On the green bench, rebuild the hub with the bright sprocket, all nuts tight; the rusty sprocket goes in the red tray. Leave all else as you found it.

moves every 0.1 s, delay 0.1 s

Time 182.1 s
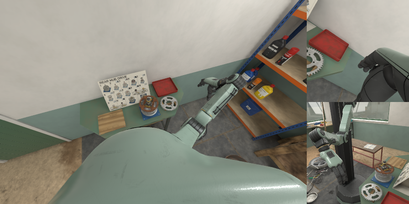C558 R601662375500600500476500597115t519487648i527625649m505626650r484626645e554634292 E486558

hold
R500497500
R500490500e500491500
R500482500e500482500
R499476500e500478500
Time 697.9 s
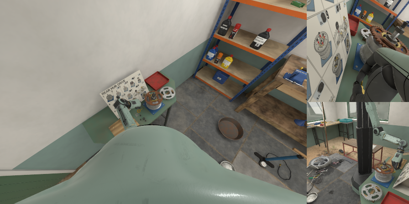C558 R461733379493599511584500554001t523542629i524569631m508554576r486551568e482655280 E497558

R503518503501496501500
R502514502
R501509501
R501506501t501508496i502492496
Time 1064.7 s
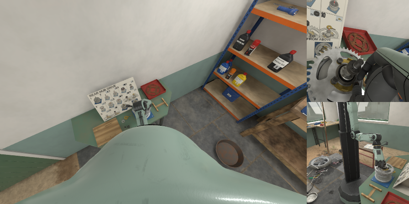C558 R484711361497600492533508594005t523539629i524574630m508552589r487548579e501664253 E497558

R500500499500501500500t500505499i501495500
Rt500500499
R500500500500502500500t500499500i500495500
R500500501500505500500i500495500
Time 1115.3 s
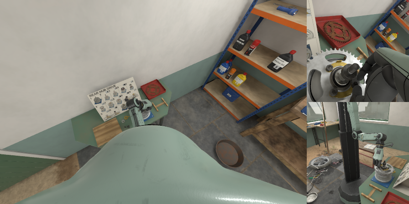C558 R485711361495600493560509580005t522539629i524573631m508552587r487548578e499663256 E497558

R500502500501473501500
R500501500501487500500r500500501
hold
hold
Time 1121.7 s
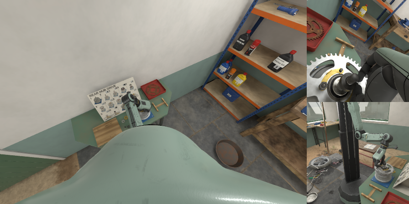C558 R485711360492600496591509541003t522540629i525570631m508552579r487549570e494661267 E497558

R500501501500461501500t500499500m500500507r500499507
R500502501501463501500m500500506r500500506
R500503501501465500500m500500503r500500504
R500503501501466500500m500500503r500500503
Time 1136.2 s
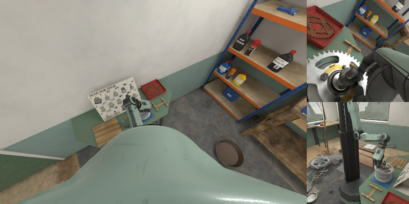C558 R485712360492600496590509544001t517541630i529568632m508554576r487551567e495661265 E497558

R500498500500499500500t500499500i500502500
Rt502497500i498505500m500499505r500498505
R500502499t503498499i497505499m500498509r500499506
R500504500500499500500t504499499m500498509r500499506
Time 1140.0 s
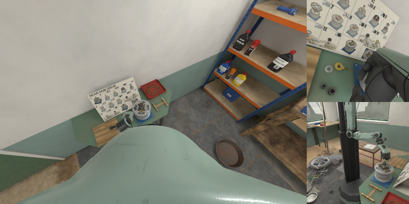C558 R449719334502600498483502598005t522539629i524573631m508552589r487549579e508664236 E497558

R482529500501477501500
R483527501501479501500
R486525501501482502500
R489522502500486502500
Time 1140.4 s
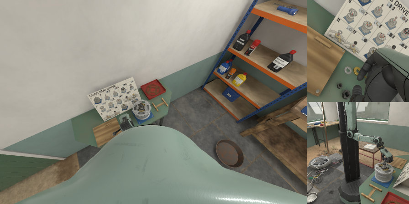C558 R441731334501600500450501587005t522539629i524573631m508552589r487549579e506664239 E497558

R492521502500490501500
R495518502500493501500
R498513500
R499508500500499500500
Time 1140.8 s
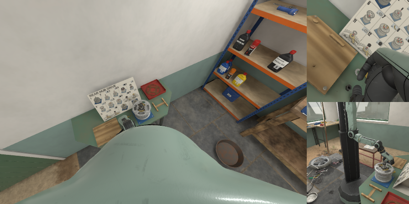C558 R438740334500600500438500579005t522539629i524573631m508552589r487549579e504664242 E497558

hold
hold
hold
R500497500
R500493500500501500500
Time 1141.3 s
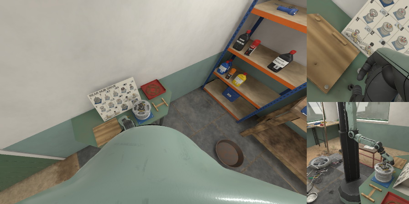C558 R438741334500600500438500579005t522539629i524573631m508552589r487549579e504664242 E497558

R501492500500503500500
R501494500500504500500
R501497499500507501500
R501499499500511501500
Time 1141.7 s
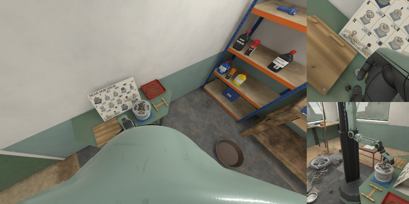C558 R438738334500600500442500582005t522539629i524573631m508552589r487549579e505664241 E497558

R501501499500513500500
R501501500500512500500
R501501500500510500500
R500501499500509500500
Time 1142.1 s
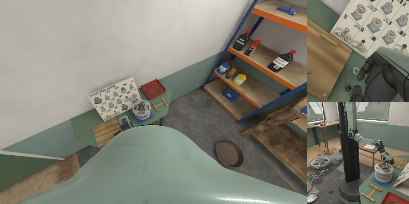C558 R438738334499600500458500591005t522539629i524573631m508552589r487549579e506664240 E497558

R500504499500506500500
R500507500500504500500
R500506501
R500505500
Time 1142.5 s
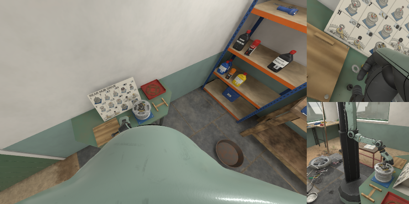C558 R438740334499600500466500594005t522539629i524573631m508552589r487549579e505664241 E497558

hold
R501501500
hold
R500500500
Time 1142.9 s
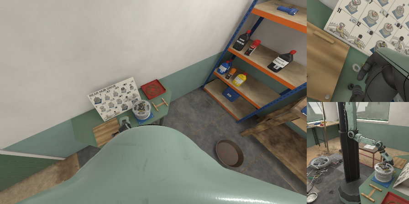C558 R439741334499600500466500594005t522539629i524573631m508552589r487549579e505664241 E497558

R499501500
R498504499500499499500
R498507499500498499500
R498509499
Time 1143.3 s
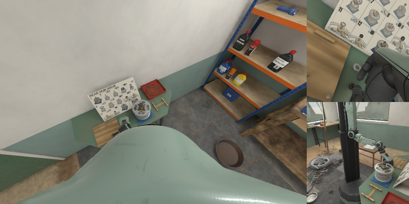C558 R438743333500600500465500594005t522539629i524573631m508552589r487549579e505664242 E497558

R498509500500499500500
R499507500
R500504500
R500502500
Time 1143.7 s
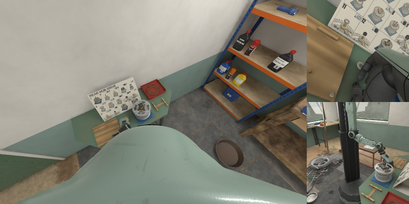C558 R438746333500600500464500593005t522539629i524573631m508552589r487549579e504664242 E497558

hold
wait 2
Rt500503500i500496500
Rt500505500i500495500
Ri501495500
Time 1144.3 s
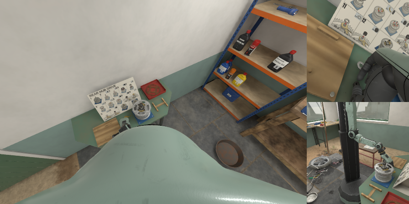C558 R437746333500600500464500593002t522541629i524571631m508552589r487549579e504664242 E497558

Rt500504500i501495500
Rt500500498i500498498
Rt501503497i501496497m500500497r500500497
R500499500i501496497m500500496
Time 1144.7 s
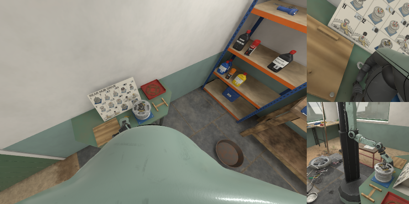C558 R437746333500600500464500593000t522542629i524569631m508552589r487549579e504664242 E497558

R500494500t500506498i501494498r500500496
R500488502500499500500i501494497m500500496r500500497
R500482506500498500500t500507497i501493497m500500496r500500497
R501476512500496500500m500500496r500500497
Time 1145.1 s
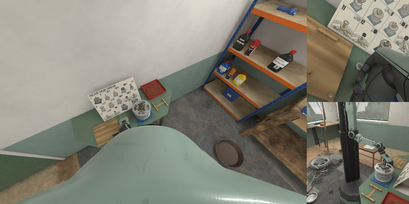C558 R437743334500600500463500593000t522542629i525569631m508553584r487549575e504664242 E497558

R502470521500494500500m500500496r500501497
R503466528500492499500m500500496r500501497
R504463534500490499500
R505462537500489500500m500501497r500501497
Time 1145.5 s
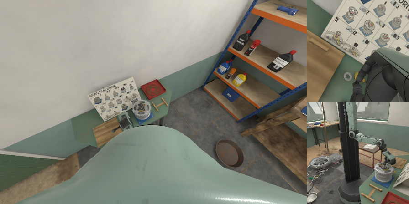C558 R439729344501600500453500589000t522542629i524569631m508553579r487550571e501664248 E497558

R507463539500489500500
R511465540500489500500
R514467540499489500500m500501499r499501499
R519470540499489500500
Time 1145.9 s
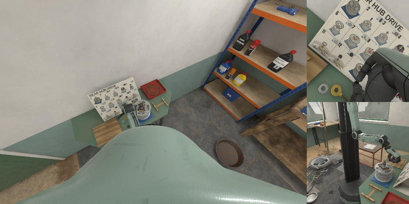C558 R443713361500600500439500579000t522542629i524569631m508554576r487551568e496662263 E497558

R524474540500488500500
R529479539500489500500
R532483535500489500500
R534487529500490500500
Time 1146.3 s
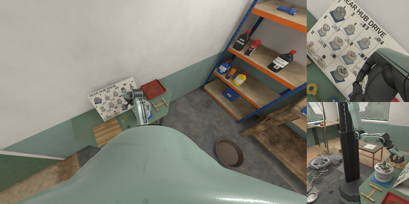C558 R454702378500600500426500567001t522542629i524569631m508554576r486551568e497657280 E497558

R534492521500491499500
R532496511500491499500
R530499502500492500500
R529504493500493500500
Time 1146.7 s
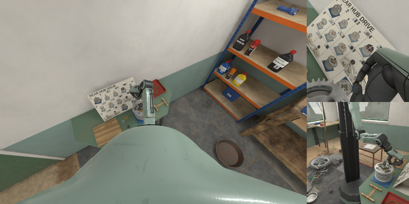C558 R468699386500600500417500556001t522542629i524569631m508554576r486551568e501654288 E497558

R529508484500493500500
R526510480500494499500
R520512480500495499500
R513512484
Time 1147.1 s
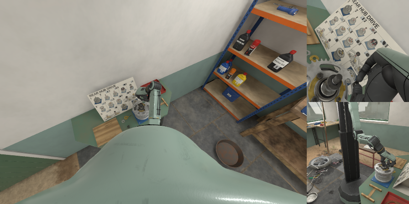C558 R480703379500600501412500547001t522542629i524569631m508554576r486551568e505656283 E497558

R508514489499498500500
R504512494
R502509498
R500505500
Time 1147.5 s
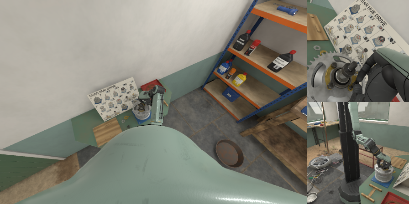C558 R484708375500600500411500545001t522542629i524569631m508554576r486551568e506657281 E497558

hold
hold
hold
R500501500
R501502499
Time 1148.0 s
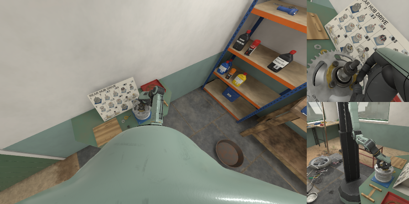C558 R484709375500600500411500545001t522542629i524569631m508554576r486551568e506657281 E497558

R501503499
R500503499
R500503500
hold
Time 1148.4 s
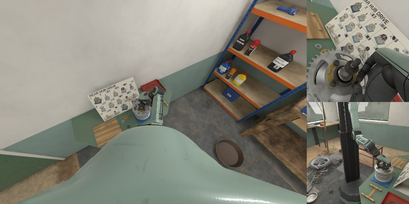C558 R484710375500600500411500545001t522542629i524569631m508554576r486551568e506657280 E497558

R500501500500499500500
R500501500501501500500
R501501500501508500500
R501501500500516500500
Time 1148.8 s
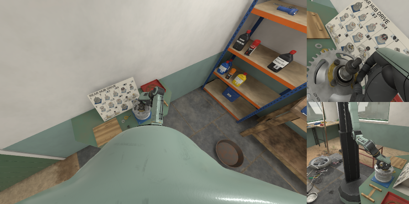C558 R484711375500600501411500547001t522542629i524569631m508554576r486551568e506658279 E497558

R501501500500525500500
R502501500500532500500
R502501500500533500500
R501501500500532500500
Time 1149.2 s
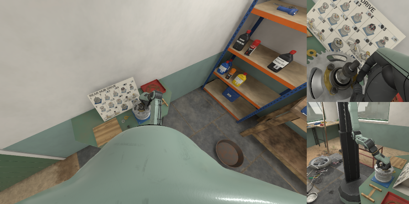C558 R484711375500600500437500577001t522542629i524569631m508554576r486551568e504661268 E497558

R501501500501526500500
R501500500501514500500
hold
hold
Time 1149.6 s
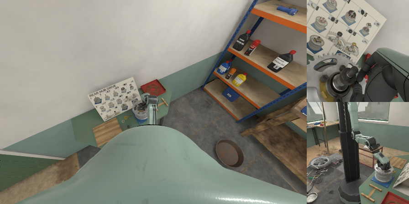C558 R485711375500600500463500593001t522542629i524569631m508554576r486551568e503662263 E497558

R500499500t501506498
R500498500500498499500t500502499i500497498
R500497501500487500500t500499500i500501500
R499497501500475500500
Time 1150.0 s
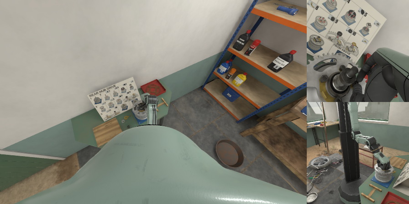C558 R485710375500600500455500590001t522542629i524569631m508554576r486551568e503662264 E497558

R499498501500469500500t500499500i500502500m500500501r500500501
R499499501499466500500t500497500i499505500m500499506r500498505
R499500501499464500500t500498500m500500507r500499506
R499501501499463501500i500502500m500500507r501499506
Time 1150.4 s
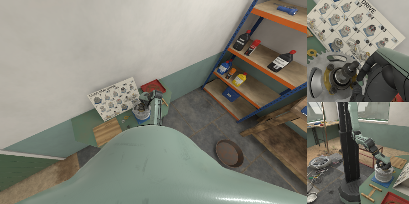C558 R484710375501600501417500556005t522539629i524573631m508554581r486550572e505659276 E497558

R498502500499461501500m500500506r501499506
R498503500500459500500m500498505r500499505
R499502500500469500500m500499504r500499504
R500500500499486500500
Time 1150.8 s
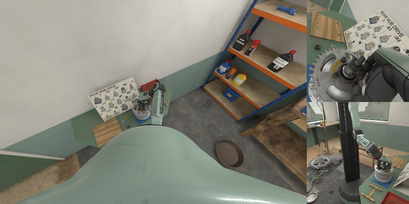C558 R483711375500600501400500505005t522539629i524573631m508552588r486549579e507651292 E497558

Rm500500502
hold
Ri500499500
R500500500500501500500t500504500i500496500
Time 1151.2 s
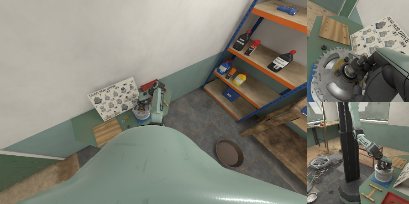C558 R483711375500600500400500502005t522539629i524573631m508552590r487548580e507651294 E497558

Rt500505500i500494500
R500501500500502500500i501494500
Rt500503500i500497500
R500500499500505500500t500501498i500497498m500500499
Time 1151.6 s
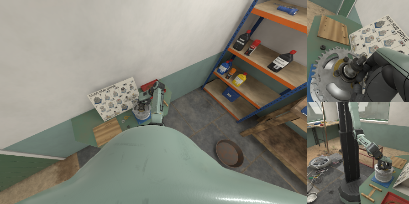C558 R483711375500600501400500504000t522542630i524569632m508552590r487548580e507651293 E497558

R501501499500511500500t501505497i501494496m500500497r500500497
R501501500500521500500t502508495i502491494m500499496r500500496
R502500500500533500500i502491495m500500496
R503500499500539500500t501509495m500500496r500500497
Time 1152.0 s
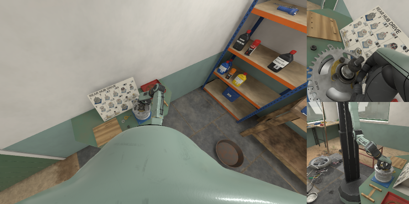C558 R484711375500600500406500535000t522542629i525569631m508552586r487548576e506656283 E497558

R503500499500538500500i502490495m500500496r500500497
R502500499501536500500t501509496m500500496r500500497
R502500499501534500500m500500496r500501497
R501500499500532500500m500500496r500501497
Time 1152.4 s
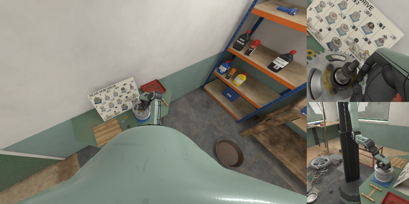C558 R485711375500600500439500579000t522542629i525569631m508552580r487549572e504661268 E497558

R501500499500530500500
R501500499501529500500m500501497r500501497
R501500500501522499500
R500500500
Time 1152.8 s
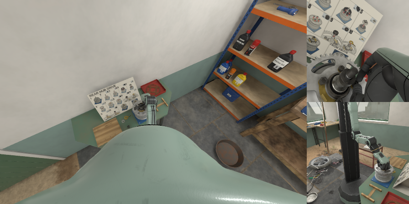C558 R485711375500600500476500597000t523542629i525569631m508553576r487550569e502663261 E497558

R500500500500502500500i501491495m500501499r500502499
hold
hold
R500499500t501505498i501495498r500499500
R500498500500498500500t501500500i501500500
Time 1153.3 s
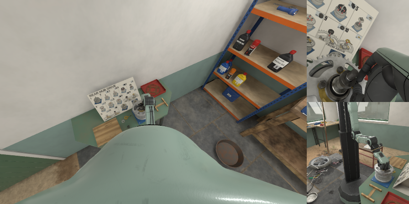C558 R485711374500600500478500598000t522542629i524569631m508554576r487552568e502663260 E497558

R499497500500487500500t500499500i500501500
R499497501500476500500
R499498501500471500500t500498500i500502500m500499501r500500501
R499500501500469500500t500497500i500505500m500499506r500498506
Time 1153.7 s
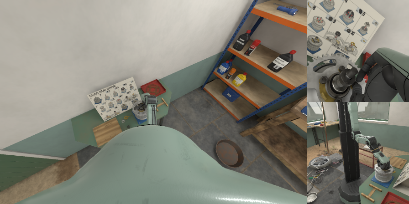C558 R485710375501600500455500589002t523541629i524569631m508554576r487551568e503662265 E497558

R499500501500468500500m500498509r500497508
R499500501499467500500t500499499i499502499m500498509r500498508
R499501500499465500500m500500507r500500506
R499503500499462501500m500501505
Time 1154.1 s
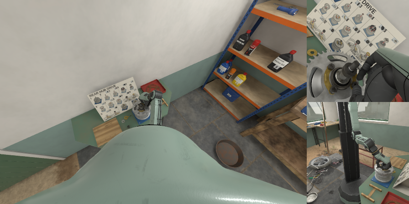C558 R484710375501600501418500557005t523539629i524574631m508551585r487548577e506658278 E497558

R498503500499461501500m500501502r500500502
R499501501499474500500m500500502
R500500500499490500500
R500500499
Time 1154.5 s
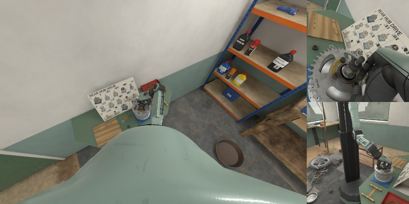C558 R483711375500600501401500515005t523539628i524573631m508552589r487548579e507653289 E497558

hold
Ri500499500
Rt500504500i501495500
R500501500500501500500
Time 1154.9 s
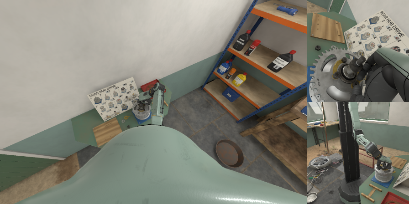C558 R483711375500600500401500514005t523539628i524573631m508552590r487548579e507653290 E497558

R500500500500502500500t500504501i501495500
R500500499500503500500t500498500i500498500
R501500499500507500500t500501499i500497499m500500499
R501500500500512500500t501505497i501494496m500500496r500500497
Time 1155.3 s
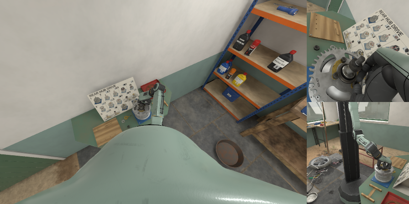C558 R483711375500600500402500518000t522541629i525569631m508552590r487548579e507654288 E497558

R502500501500523500500t501508496i502492495r500500496
R503500500500534500500m500500496
R503500499501537499500t500509496i501491495m500500496r500500497
R502500499501535499500m500500496r500500497
